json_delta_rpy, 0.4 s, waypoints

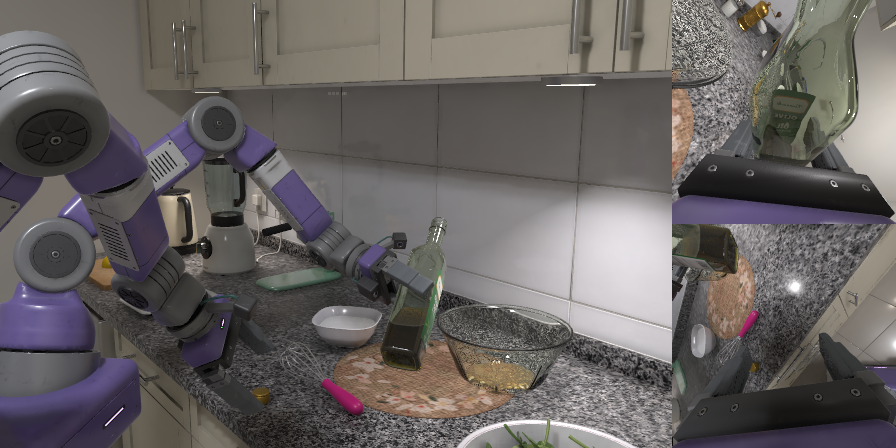R 349 134 1055, 46 45 -77, 7 -88 -47, 94. L 584 326 1113, 80 -54 -27, -14 -59 79, 66. Camera 593 -691 1441, -15 97 -19, 99 15 -1

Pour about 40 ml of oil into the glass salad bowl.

{"left": {"position": {"x": 32.7, "y": -15.2, "z": -20.0}, "rotation": {"roll": -12.1, "pitch": 3.0, "yaw": -3.0}, "grip": 0.59}}
